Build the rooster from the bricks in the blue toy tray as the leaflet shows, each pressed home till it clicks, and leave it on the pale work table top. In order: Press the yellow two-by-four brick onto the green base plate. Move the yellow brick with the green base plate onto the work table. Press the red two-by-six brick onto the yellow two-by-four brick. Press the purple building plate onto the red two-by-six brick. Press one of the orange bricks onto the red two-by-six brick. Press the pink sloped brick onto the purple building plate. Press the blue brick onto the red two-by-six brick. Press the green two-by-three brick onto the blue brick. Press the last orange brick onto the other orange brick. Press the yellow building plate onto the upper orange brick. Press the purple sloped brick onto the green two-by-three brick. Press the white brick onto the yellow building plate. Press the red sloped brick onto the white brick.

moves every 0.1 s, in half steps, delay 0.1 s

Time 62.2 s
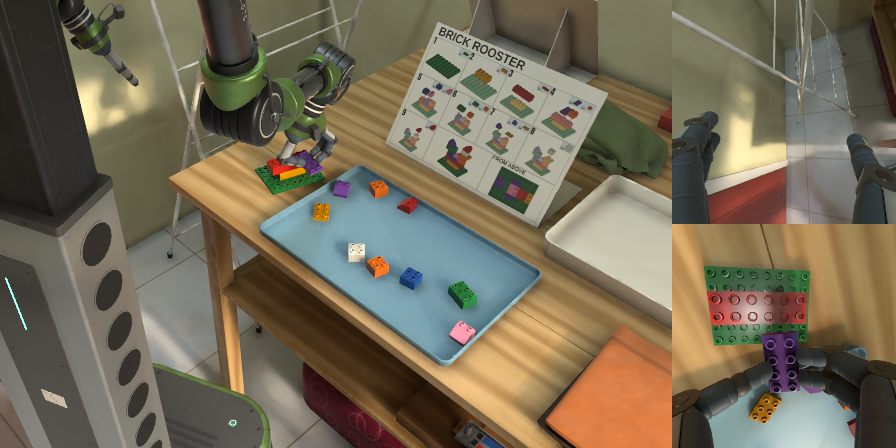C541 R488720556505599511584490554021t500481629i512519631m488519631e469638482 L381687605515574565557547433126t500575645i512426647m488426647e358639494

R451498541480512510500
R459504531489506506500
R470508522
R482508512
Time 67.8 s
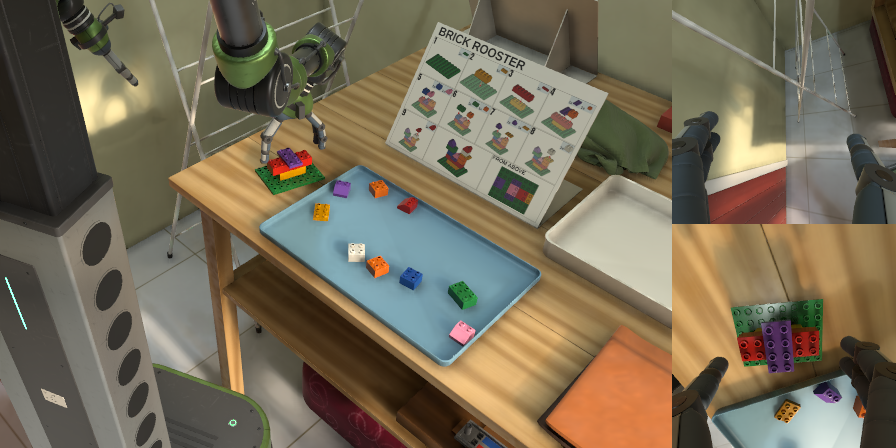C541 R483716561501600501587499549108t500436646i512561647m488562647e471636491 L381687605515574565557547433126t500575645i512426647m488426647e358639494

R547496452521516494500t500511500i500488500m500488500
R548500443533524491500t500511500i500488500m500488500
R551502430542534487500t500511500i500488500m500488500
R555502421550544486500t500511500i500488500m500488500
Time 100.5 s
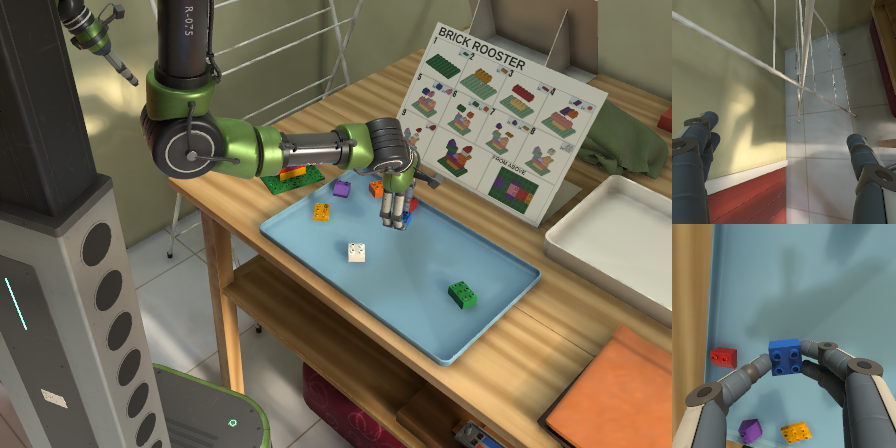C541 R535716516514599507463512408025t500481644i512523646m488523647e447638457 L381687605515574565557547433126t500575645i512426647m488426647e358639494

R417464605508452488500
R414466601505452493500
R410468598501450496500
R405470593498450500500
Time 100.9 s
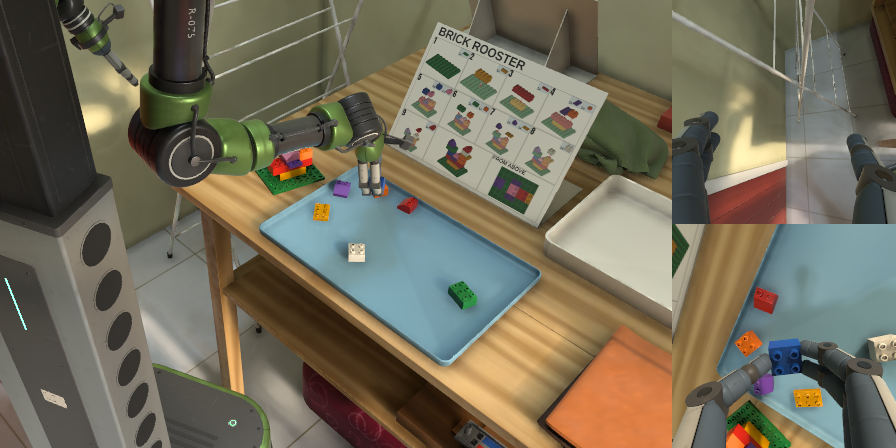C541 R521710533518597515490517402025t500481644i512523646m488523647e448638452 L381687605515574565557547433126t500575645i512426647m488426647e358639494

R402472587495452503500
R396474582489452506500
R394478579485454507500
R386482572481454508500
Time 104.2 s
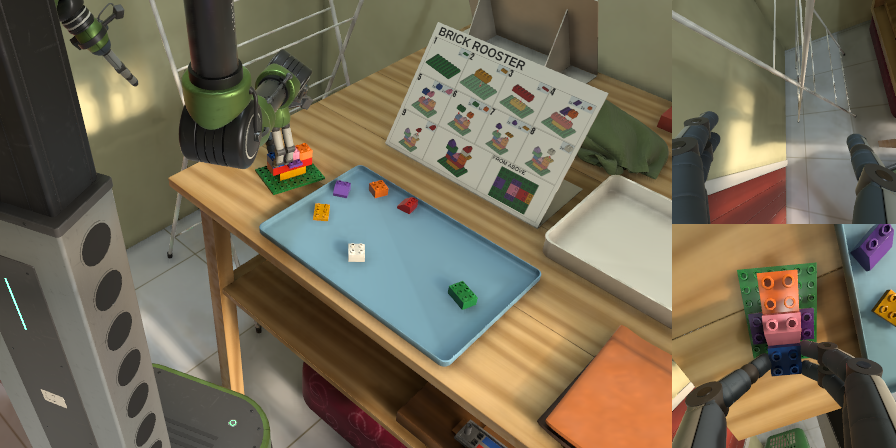C541 R473719559501600499549499413025t500480645i512522646m488522646e461640463 L381687605515574565557547433126t500575645i512426647m488426647e358639494

Rt500527487i500478492m500479493
hold
R499512496
R501500496
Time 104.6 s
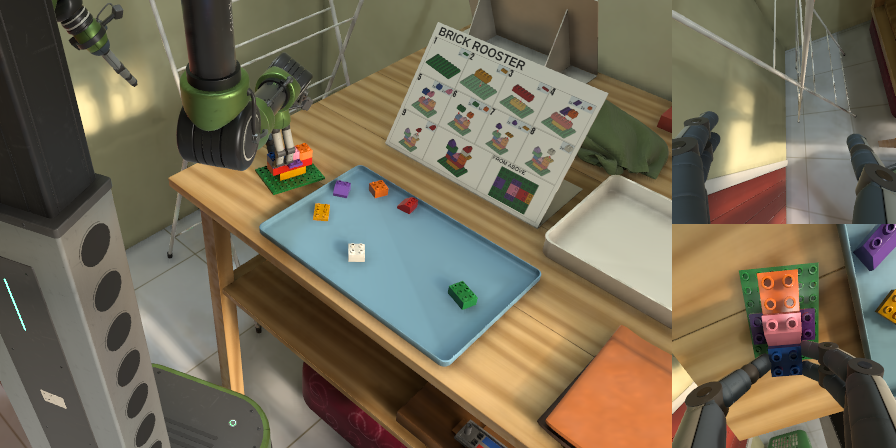C541 R473719559502600500549500413025t500481644i512523646m488523645e461640463 L381687605515574565558547433126t500575645i512426647m488426647e358639494

R501500496
R501500496
hold
hold
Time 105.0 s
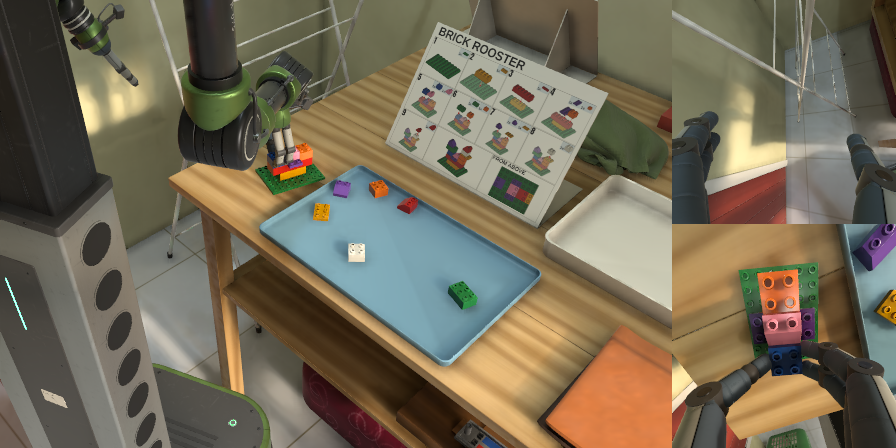C541 R473719559501600500549499413025t500481644i512523646m488523646e461640463 L381687605515574565557547433126t500575645i512426647m488426647e358640494

R499500496t500520492i500483495m500483495
R499498496t500507498i500494499m500494499
Rt500499500i500501500m500501500
R500496498t500498500i500502500m500502500
R500490498t500498500i500503500m500503500
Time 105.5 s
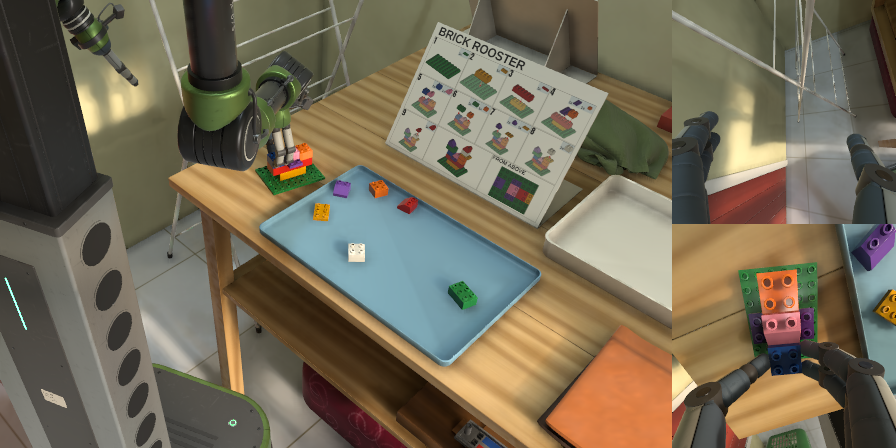C541 R473719558501600500549499413029t500478645i512524646m488524646e461640462 L381687605515574565557547433126t500575645i512426647m488426647e358640494

R502484500t500497500i500504500m500504500
R509474504t500489500i500509500m500509500
R522468510i500507500m500506500
R553464518
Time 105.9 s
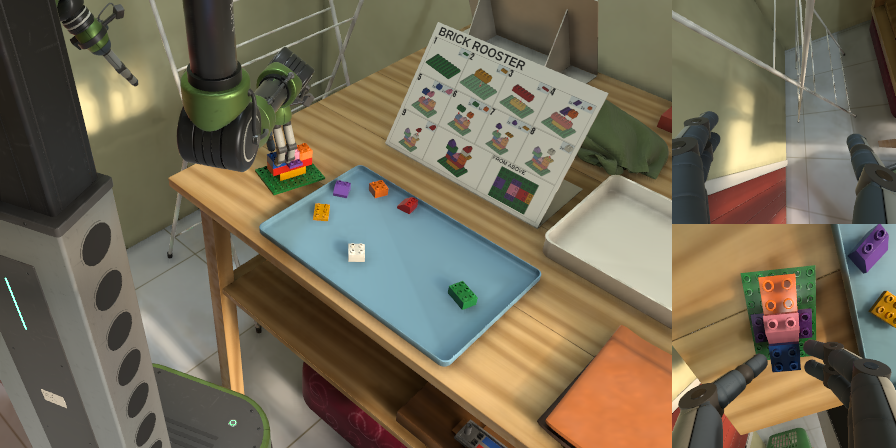C541 R474715559501600500549499413045t500470645i512531646m488531646e461640462 L381687605515574565557547433126t500575645i512426647m488426647e358639494

R582468520502502500500m500502500
R595476513510506498500
R594484501519510494500
R593490485533516489500
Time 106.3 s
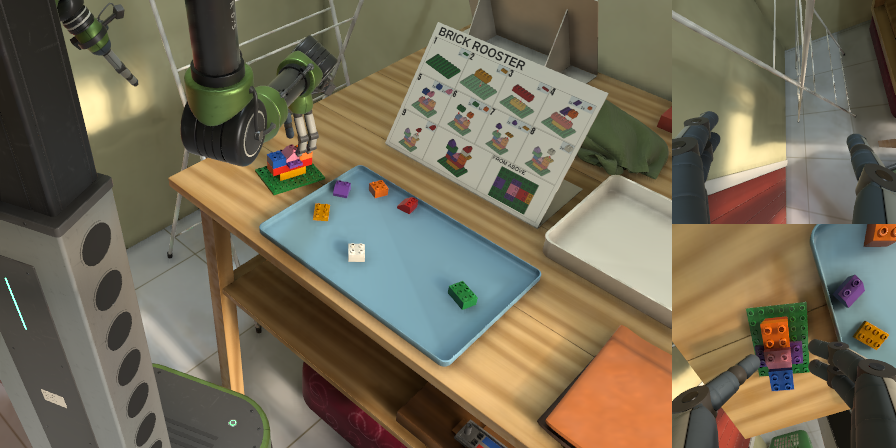C541 R488711562502600504547503412049t500466645i512533646m488533646e462640466 L381687605515574565557547433126t500575645i512426647m488426647e358639494

R599494474543524483500
R608496462555532479500
R616500450558540474500
R622502438560546472500
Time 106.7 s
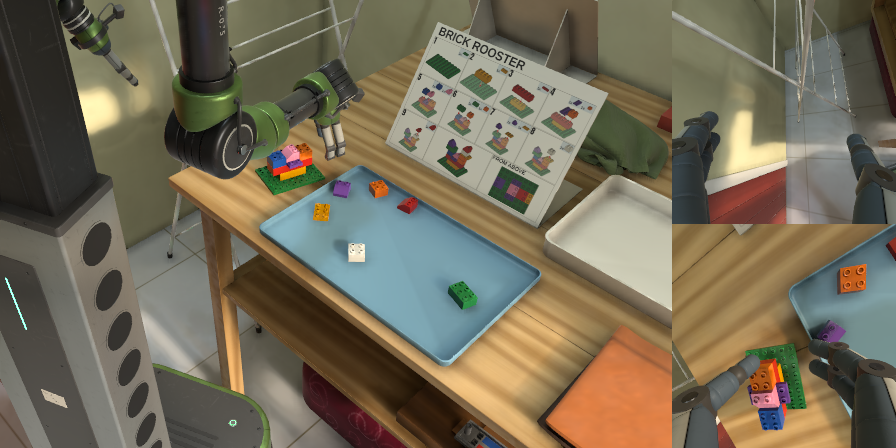C541 R505710558514594530534524409049t500466645i512533646m488533646e456639456 L381687605515574565557547433126t500575645i512426647m488426647e358639494

R622506430556552472500
R622508420550556475500
R619510412545558479500
R613510405536560485500
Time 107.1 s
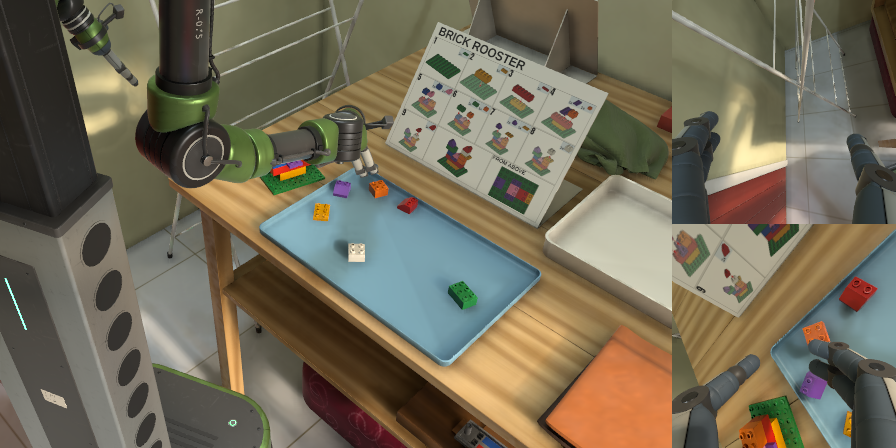C541 R526711547537579549513548413049t500466645i512533646m488533646e448638453 L381687605515574565557547433126t500575645i512426647m488426647e358639494

R609510402529560490500
R606510399518560500500
R601510396512558510500
R596510393504558520500
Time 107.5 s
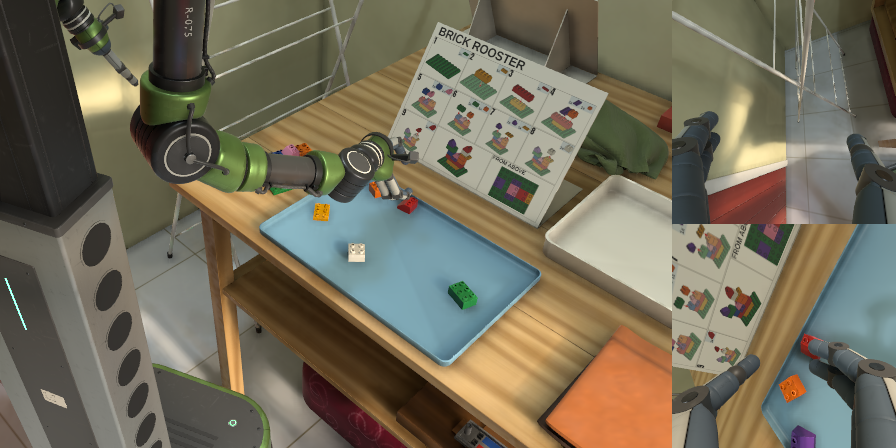C541 R544712530554572543486559421049t500466645i512533646m488533646e446638456 L381687605515574565557547433126t500575645i512426647m488426647e358639494

R588510392500556529500
R577510397495552534500
R568508402492548538500
R558506406490544539500
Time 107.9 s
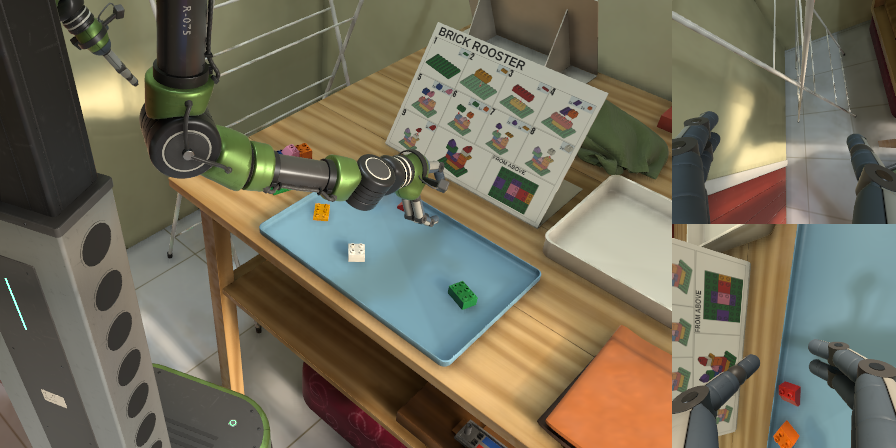C541 R557715513551582527453552429049t500466645i512533646m488533646e448639460 L381687605515574565557547433126t500575645i512426647m488426647e358639494

R553504410488540541500
R545506411486536542500
R540508406487534546500
R534512395486536552500
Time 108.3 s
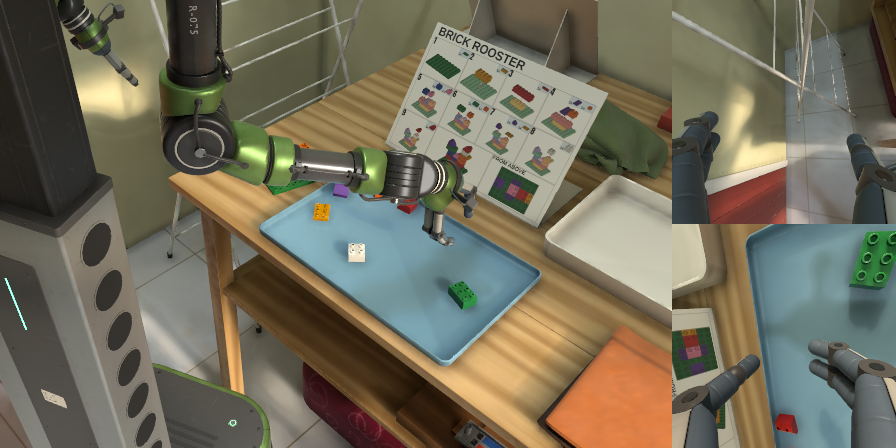C541 R565716499534593512429534438049t500466645i512533646m488533646e455640463 L381687605515574565557547433126t500575645i512426647m488426647e358639494

R528514388485536554500
R517514394486530552500
R505516405490524541500
R493516416493516528500
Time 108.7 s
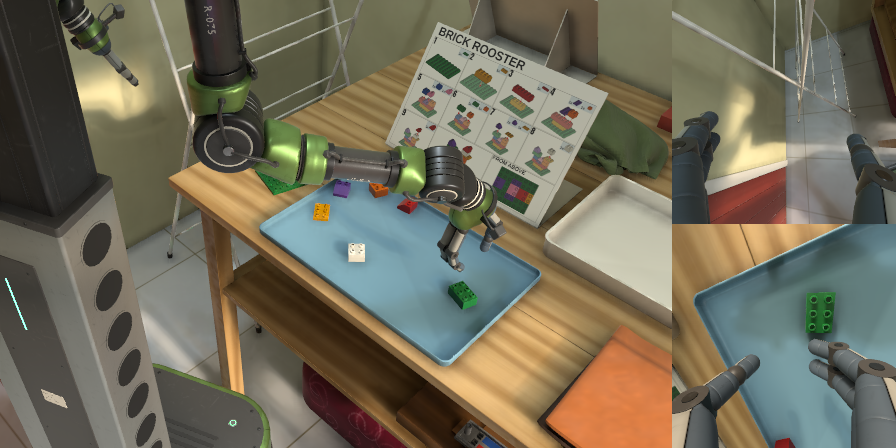C541 R568719481507600502414507450049t500466645i512533646m488533646e466640465 L381687605515574565557547433126t500575645i512426647m488426647e358639494

R485520426497508517500
R482520442
R482520463
R488512480498500500500
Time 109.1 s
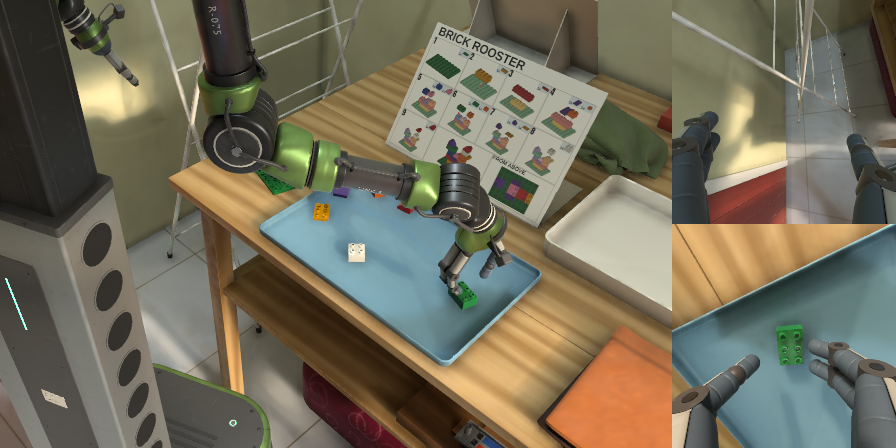C541 R566722471500600501411500453049t500466645i512533646m488533646e468640465 L381687605515574565557547433126t500575645i512426647m488426647e358639494

hold
hold
hold
R500516498t500502500i500498500m500498500
R500530498500502500500t500504500i500495500m500496500
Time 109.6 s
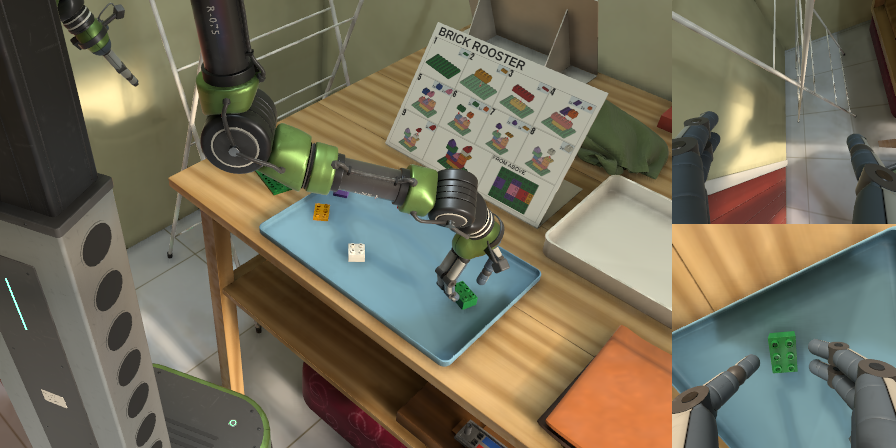C541 R565723470500600500411500453049t500466645i512533646m488533646e468640465 L381687605515574565557547433126t500575645i512426647m488426647e358639494

R500538498
R500532498t500504500i500495500m500495500
R500520498t500504500i500495500m500496500
Rt500504500i500495500m500496500
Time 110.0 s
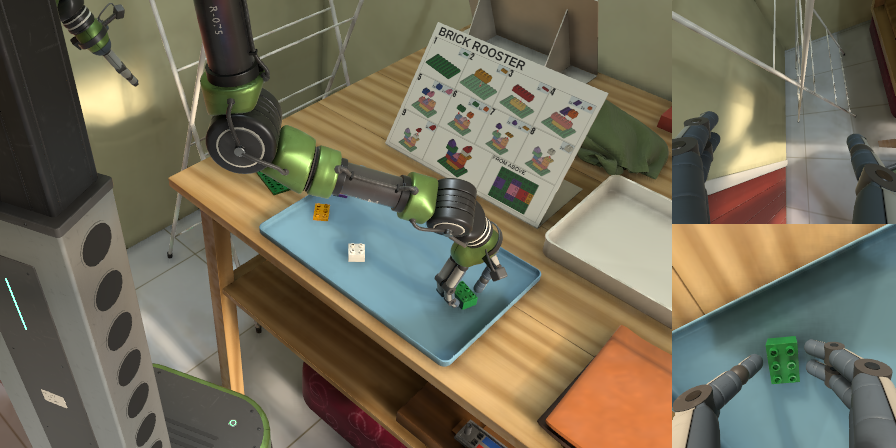C541 R565729470500600500411500454040t500471645i512528646m488529646e470640465 L381687605515574565557547433126t500575645i512426647m488426647e358639494

Rt500504500i500495500m500496500
Rt500504500i500495500m500496500
Rt500504500i500496500m500496500
Rt500504500i500496500m500496500
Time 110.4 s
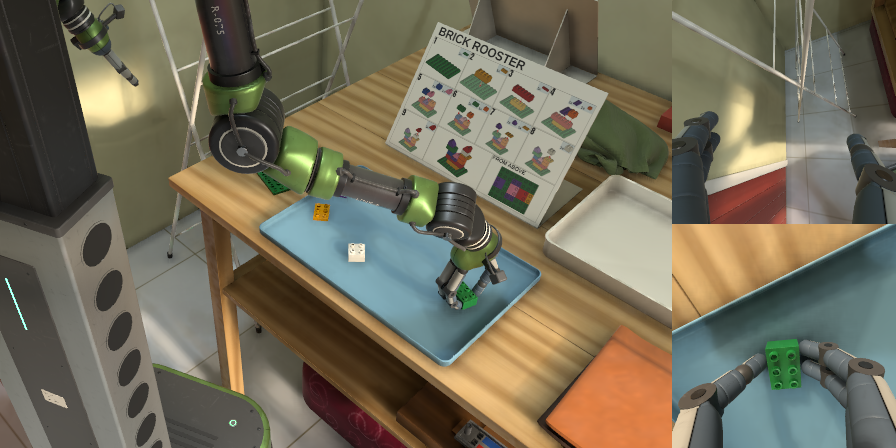C541 R565730470500600500411500454031t500475645i512522646m488524646e471640465 L381687605515574565557547433126t500575645i512426647m488426647e358639494

Rt500499500i500501500m500496500
Rt500501500i500499500m500500501
Rt500511497i500491498m500493498
Rt500522491i500483494m500485494
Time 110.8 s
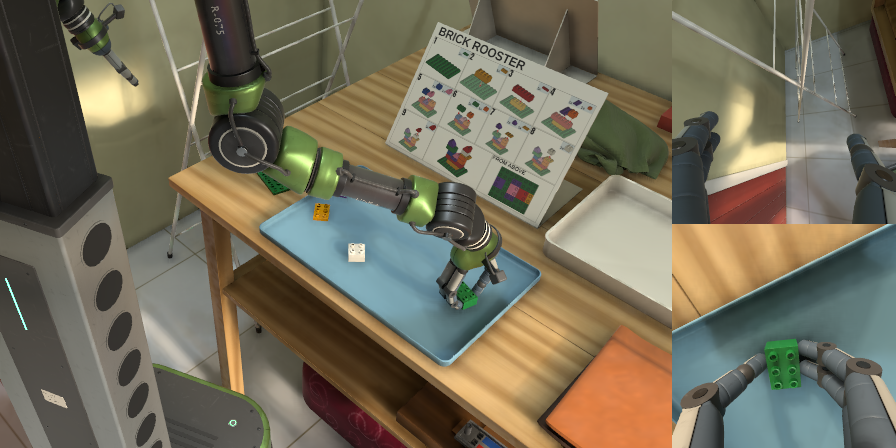C541 R565730470500600500411500454030t500475645i512522647m488522647e471640465 L381687605515574565557547433126t500575645i512426647m488426647e358639494

Rt500528487i500478491m500479491
Rt500526488i500478491m500479492
R498496498i500477491m500478492
R500492498
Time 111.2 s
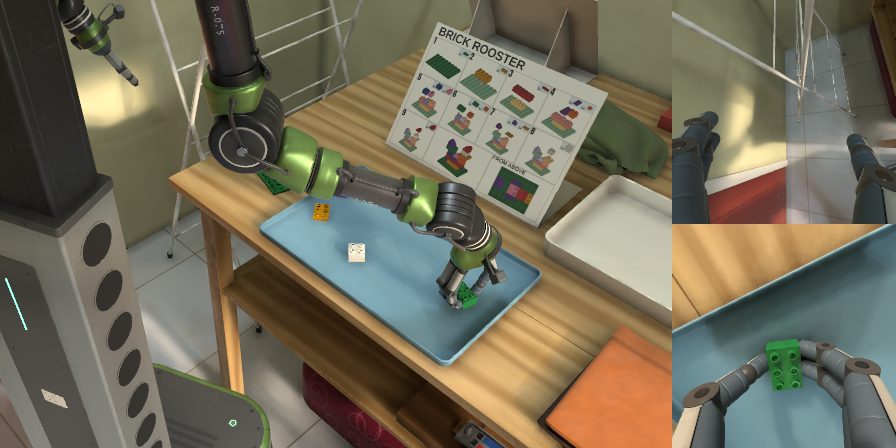C541 R565730470500600500411500454025t500479644i512521646m488522646e470640465 L381687605515574565557547433126t500575645i512426647m488426647e358639494

R501486506
R506482519
R503478546
R497474574500498498500
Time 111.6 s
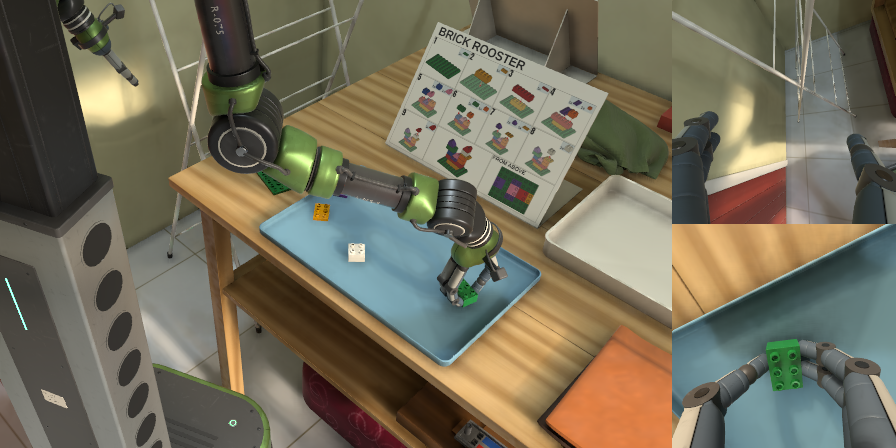C541 R566728472500600500411500454025t500479644i512521646m488522646e470640465 L381687605515574565557547433126t500575645i512426647m488426647e358639494

R488474590502496491500
R478476590505490483500
R463478589509482472500
R451478592512474461500
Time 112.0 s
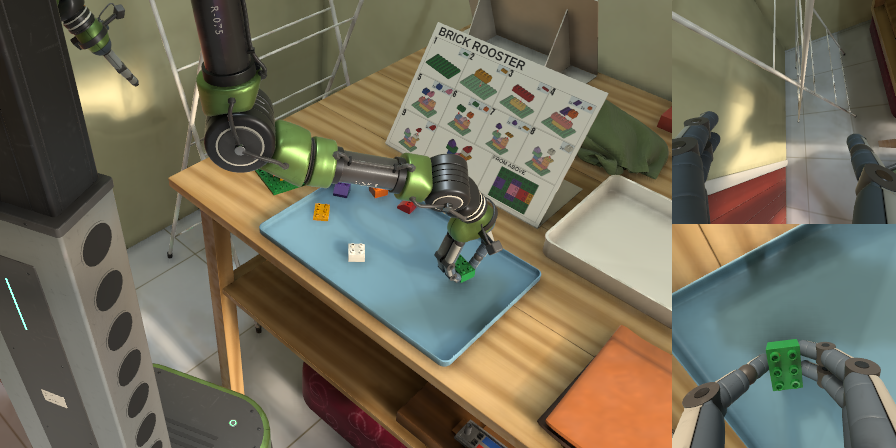C541 R564724486505600501413505451025t500479644i512521646m488522646e464640465 L382687605515574565557547433126t500575645i512426647m488426647e358639494

R442478594515468454500
R437478590515466454500
R438480584516464456500
R435480581516462458500
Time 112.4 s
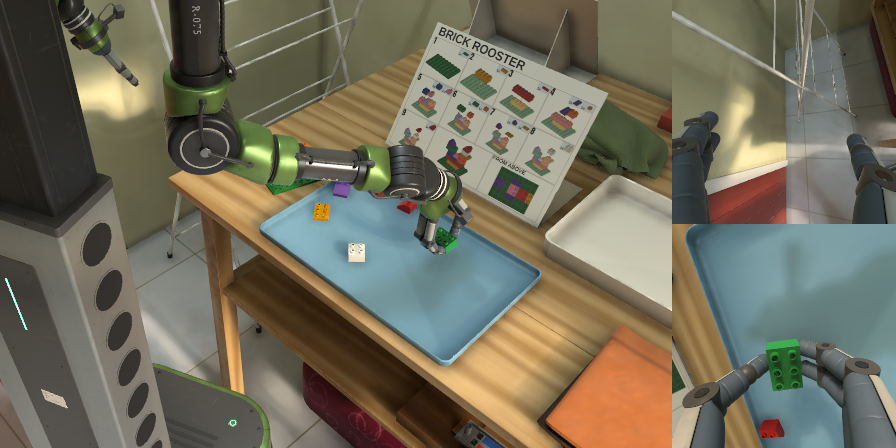C541 R556720502528595511427529438025t500479644i512521646m488522646e449639461 L381687605515574565557547433126t500575645i512426647m488426647e358639494

R431480581514460460500
R425480583513456463500
R418478586511450465500
R411476592510444469500
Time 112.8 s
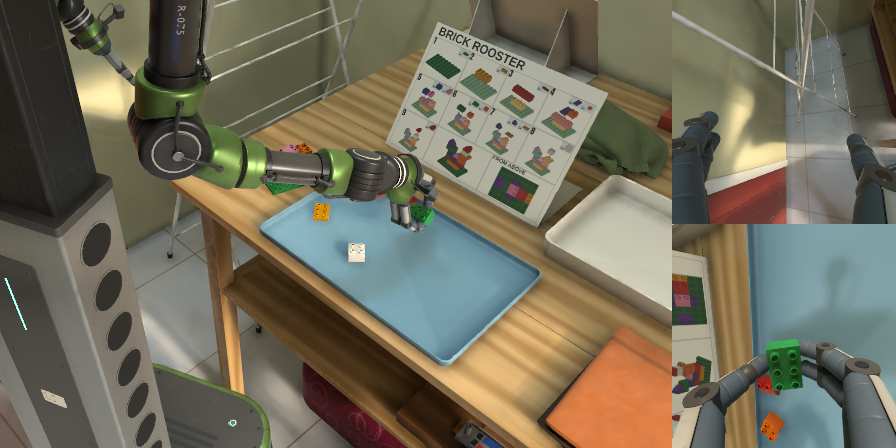C541 R544717516544586526452547426025t500479644i512521646m488522646e442637455 L381687605515574565557547433126t500575645i512426647m488426647e358639494

R405474595505440476500
R399474596499436484500
R394474593490436492500
R390476592482436500500
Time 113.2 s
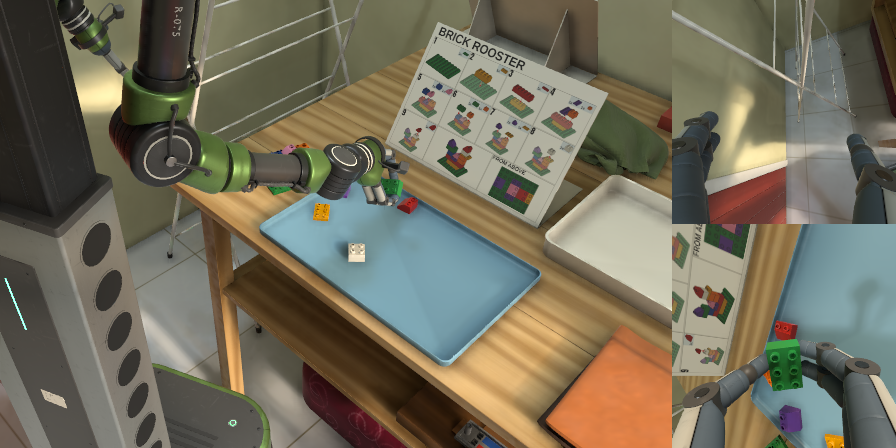C541 R529713532543580542485553416025t500479644i512521646m488522646e441636449 L381687605515574565557547433126t500575645i512426647m488426647e358639494

R387476588473436508500
R385478585464438513500
R383480579455440519500
R382482571447446521500
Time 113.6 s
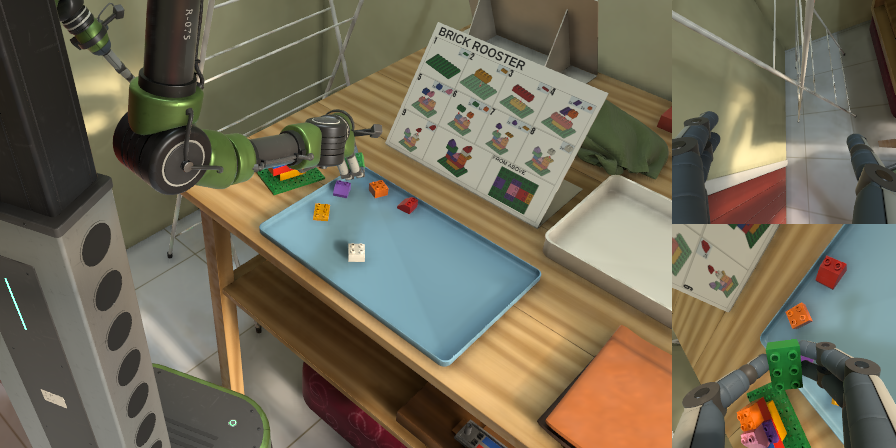C541 R510709547525587542515539409025t500479644i512521646m488522646e447637447 L381687605515574565557547433126t500575645i512426647m488426647e358639494

R382484563443452522500
R384488552443458520500
R395492538448466517500
R407500525456474513500
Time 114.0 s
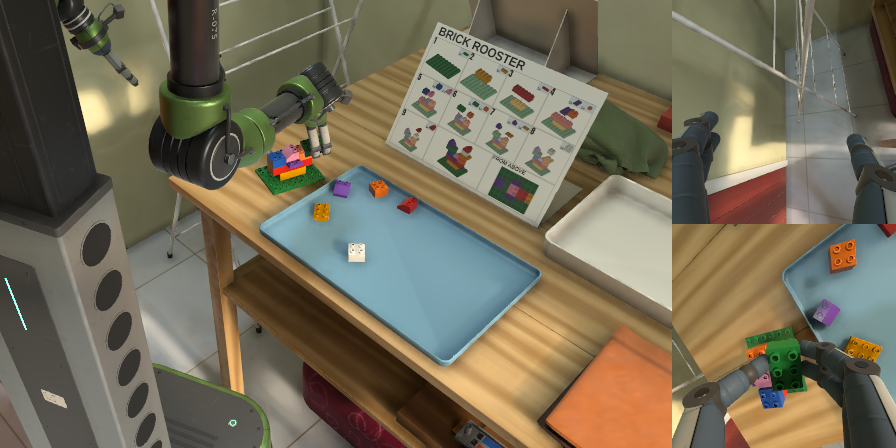C541 R489708557506598518538514409025t500479644i512521646m488522646e458640456 L381687605515574565557547433126t500575645i512426647m488426647e358639494

R418508509469484508500
R428516498480490504500
R447524490
R467526490
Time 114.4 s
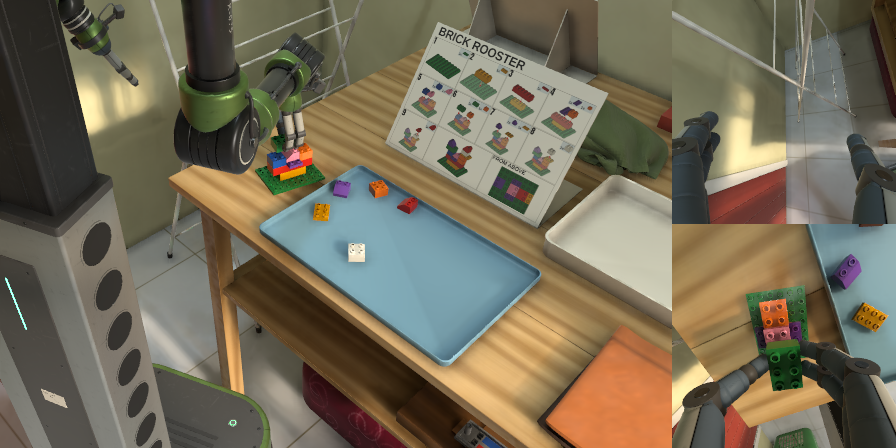C541 R476709559501600501546500411025t500479644i512521646m488522646e461640461 L381687605515574565557547433126t500575645i512426647m488426647e358639494

R484520493t500524490i500476490m500477491
R495510497500500502500
hold
hold
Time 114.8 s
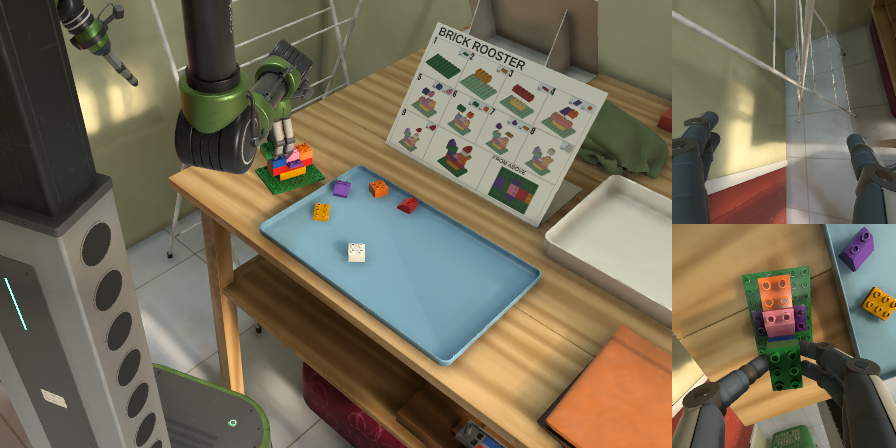C541 R473712558500600500547500412025t500479644i512521646m488521646e461640460 L381687605515574565557547433126t500575645i512426647m488426647e358639494

hold
R498502498497498496500
R498504498497498495500
R498506498497498495500
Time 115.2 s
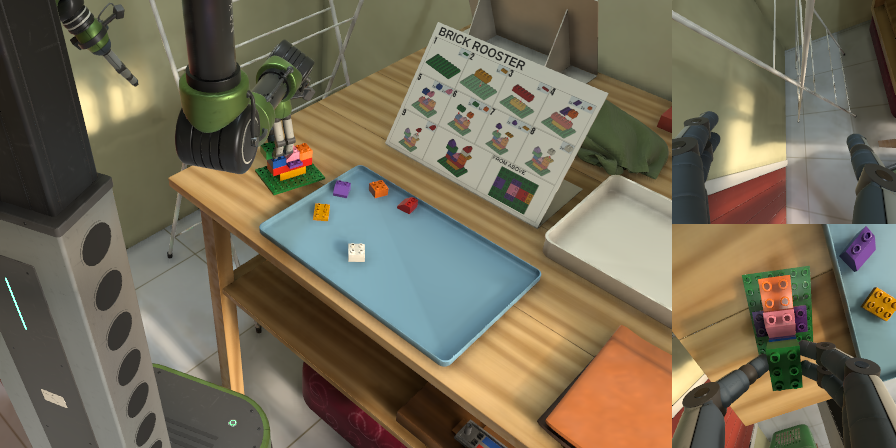C541 R473713558501600499547499412025t500479644i512521646m488521646e461640461 L381687605515574565557547433126t500575645i512426647m488426647e358639494

hold
R500506498
R500506498
R500506498
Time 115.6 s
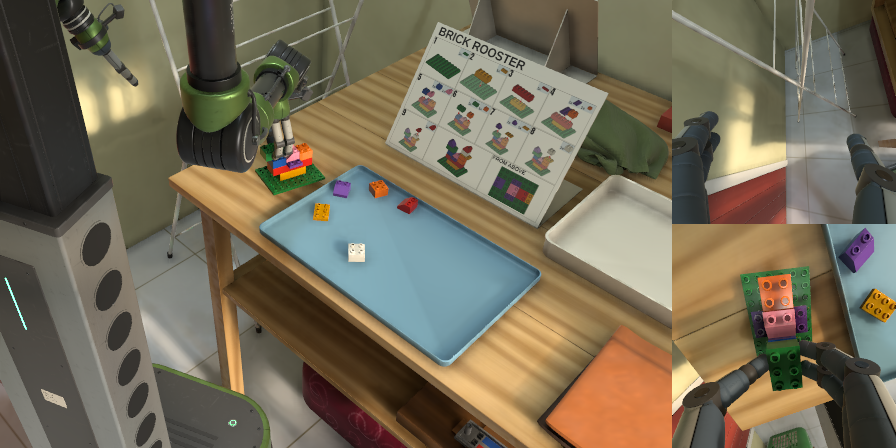C541 R473714558503600498548497412025t500479644i512521646m488521646e461640461 L381687605515574565557547433126t500575645i512426647m488426647e358639494

hold
hold
R500512498502500502500
R500522498507500503500
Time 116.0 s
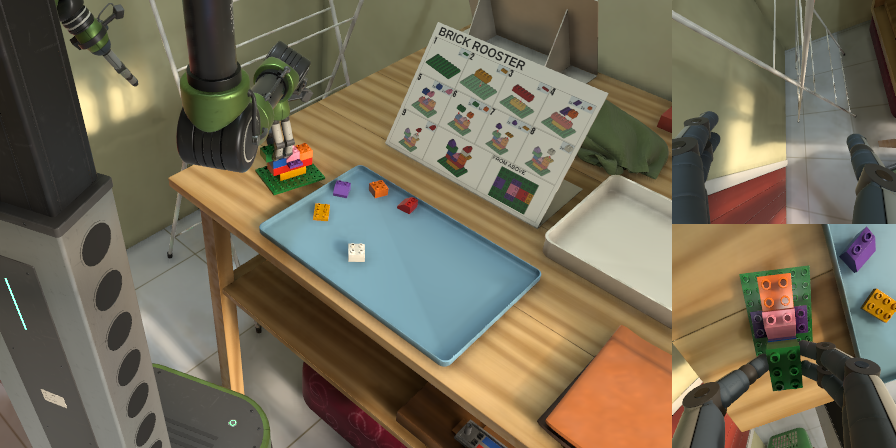C541 R473714558503600498548497412025t500479644i512521646m488522646e461640461 L381687605515574565557547433126t500575645i512426647m488426647e358639494

R500526498
R502524498
R501524496t500526489i500478492m500479493
R500520498500500502500
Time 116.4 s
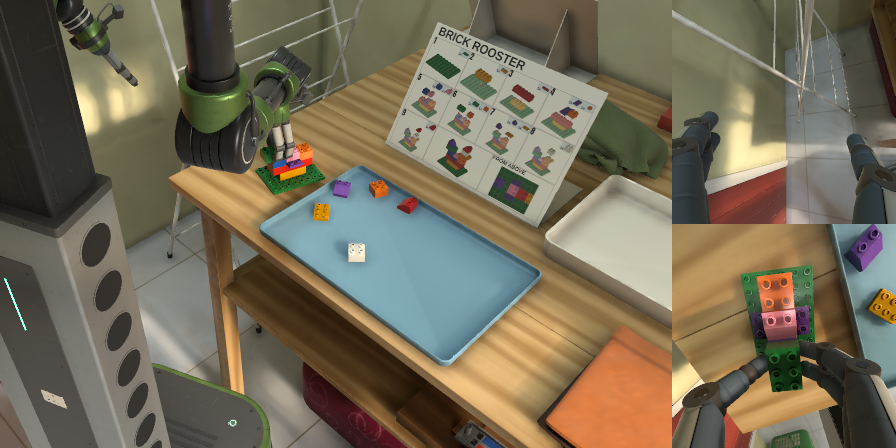C541 R473715558502600501548500412025t500479644i512521646m488521645e461640461 L381687605515574565558547433126t500575645i512426647m488426647e358639494

R500510498
R501502496
R501500496
hold
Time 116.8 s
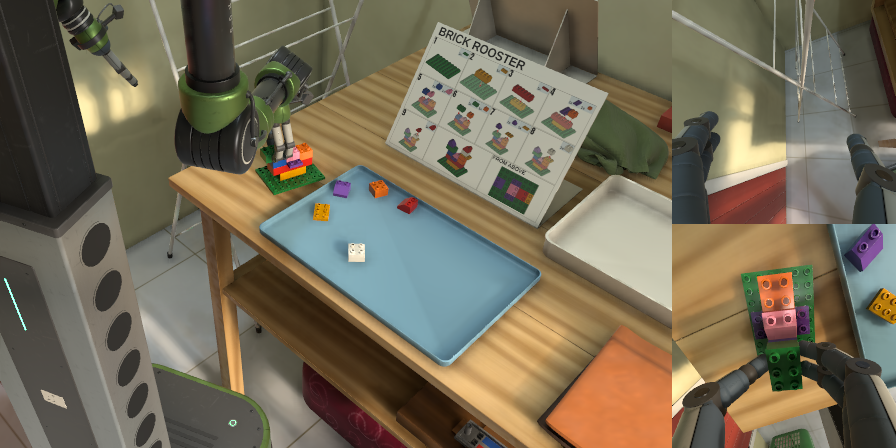C541 R473715558501600501548500412025t500479644i512521646m488521646e461640460 L381687605515574565557547433126t500575645i512426647m488426647e358640494

hold
hold
R500500498t500520492i500483495m500484495
R500498498t500507498i500494499m500494499
Rt500499500i500501500m500501500
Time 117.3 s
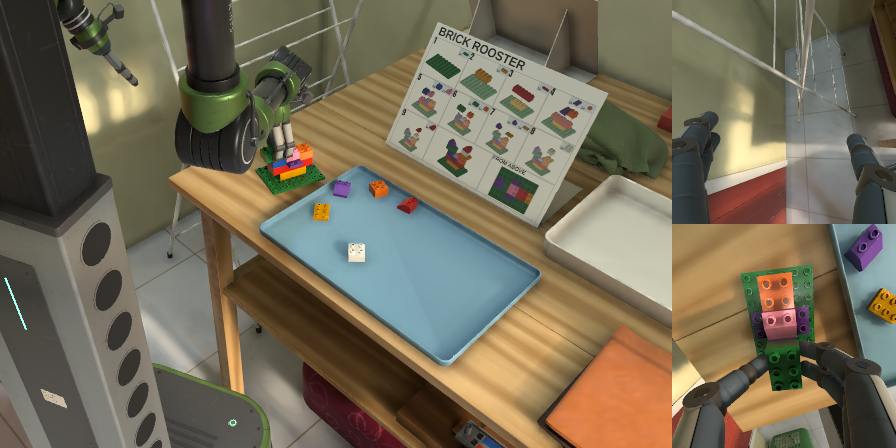C541 R473715558501600501548500412027t500478644i512521646m488522646e461640460 L381687605515574565557547433126t500575645i512426647m488426647e358640494

R500496498t500498500i500502500m500502500
R500492498t500497500i500503500m500503500
R500484498t500497500i500504500m500504500
R503470495t500491500i500509500m500509500
R509462494
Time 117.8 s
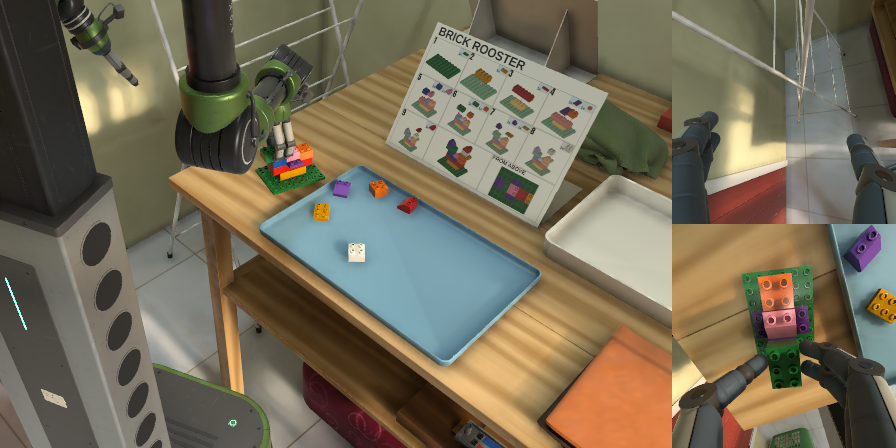C541 R473713558501600501548501412034t500474645i512525646m488526646e461640460 L381687605515574565557547433126t500575645i512426647m488426647e358639494

R529464492510500498500
R551474488520502496500t500497501i500503500
R582494481529502492500
R607512474536504487500
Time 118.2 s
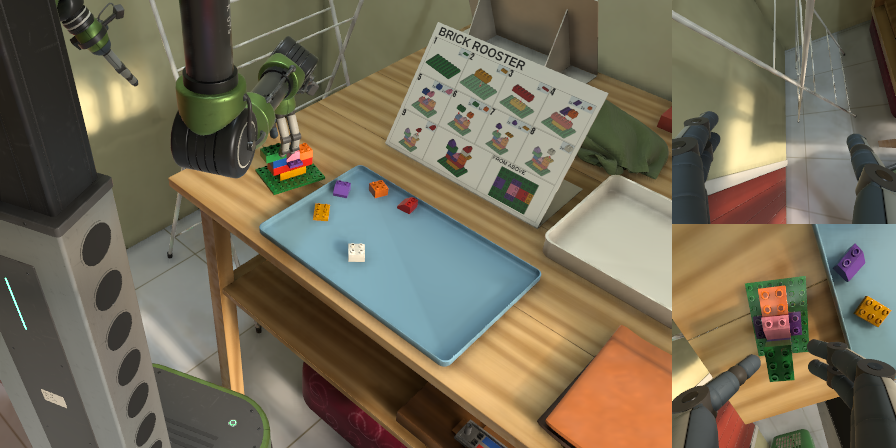C541 R478708557502600508547506412049t500466645i512532646m488533646e459640456 L381687605515574565557547433126t500575645i512426647m488426647e358639494

R625528470533504483500
R630536469529506482500
R631540473517508484500
R630542476505508487500
